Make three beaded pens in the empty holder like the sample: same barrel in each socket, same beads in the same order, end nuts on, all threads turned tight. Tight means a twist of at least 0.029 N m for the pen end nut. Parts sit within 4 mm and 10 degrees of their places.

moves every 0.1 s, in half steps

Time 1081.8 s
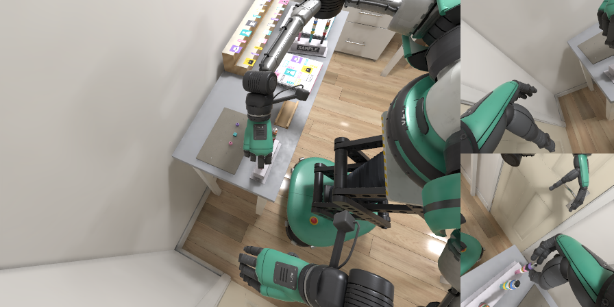C566 R515644306500600500507500400017t514531624i524563625m506563625r490540566l479539560e560588398 L516631237501600500598499479096t515512623i521394624m504394625r487393622l472396602e591639200

R498500499500382500500
R499500497499380502500
R499500497501380503500e462498384
R501500498502380501500t501502500i500497500m500498500e469480377
R498498499503382502500t501504500i500495500m500496500
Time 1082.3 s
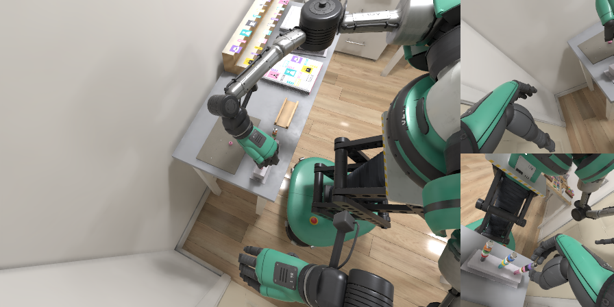C566 R515644306501600499590499456015t515532624i524561625m506562625r490540566l479539560e551592373 L515631237501600500598499479096t515512623i521394624m504394625r487393622l472396602e591639200

R498500499503384502500i500495500
R498500499503402502500t500504500i500495500m500496500e501482408
R500500500503426502500t500504500i500495500m500496500
R499498502502458504500i500494500m500496500
R499500502502486501500t500499500i500499499m500496500
